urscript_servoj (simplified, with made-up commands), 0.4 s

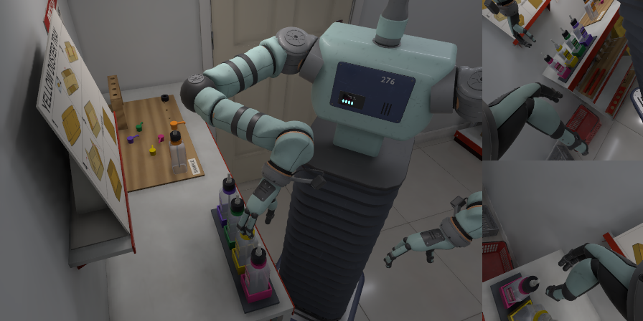R joints 74 44 -68 111 90 -122 141, 483 -107 267, -1 -1 -100, 93 -38 -1, 41, tips 13 12 104, 18 66 105, 3 66 106. L joints 66 85 -91 131 78 -30 14, 342 216 180, 0 0 -100, -50 87 0, 81, tips 13 10 103, 18 -89 104, 3 -90 105. Torso joints 401. Base. Camera 942 78 879, -68 -34 -65, -46 89 1
right: servoj([1.2891, 0.7757, -1.1841, 1.9405, 1.5647, -2.1334, 2.4641])
right: rq_move(124)
right: set_thumb([0.013, 0.012, 0.104])
right: set_index([0.018, 0.066, 0.105])
right: set_middle([0.003, 0.066, 0.106])
left: servoj([1.1435, 1.4908, -1.5798, 2.2905, 1.3659, -0.5302, 0.2401])
left: rq_move(0)
left: set_thumb([0.013, 0.010, 0.103])
left: set_index([0.018, -0.089, 0.104])
left: set_middle([0.003, -0.090, 0.105])
set_torso([0.401])
set_base([0.000, 0.000, 0.0000])

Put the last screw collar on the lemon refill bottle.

right: servoj([1.2869, 0.7833, -1.1836, 1.9510, 1.5657, -2.1339, 2.4680])
right: rq_move(125)
right: set_thumb([0.012, 0.012, 0.104])
right: set_index([0.018, 0.067, 0.105])
left: servoj([1.1430, 1.4915, -1.5774, 2.2960, 1.3571, -0.5342, 0.2520])
set_base([-0.057, -0.063, -0.0013])
